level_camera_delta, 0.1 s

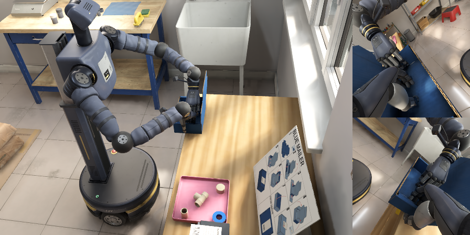R -52 1150 1241, -1 100 -6, 17 6 98, 40, tips 15 23 124, 21 77 125, 4 78 124, -12 76 122, -28 76 109. L -21 1163 1367, 1 100 -2, 17 2 99, 30, tips 15 -24 125, 21 -69 125, 4 -70 125, -12 -70 122, -27 -72 109. Base. Camera 1961, -6 65 75, 100 9 0

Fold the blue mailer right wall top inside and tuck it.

R504507501501499500494t500503500i500496500m500498501r500500500l500499500 L499508501500500501501t501501501i500499500m500500500r500499500l500500500 B500500500
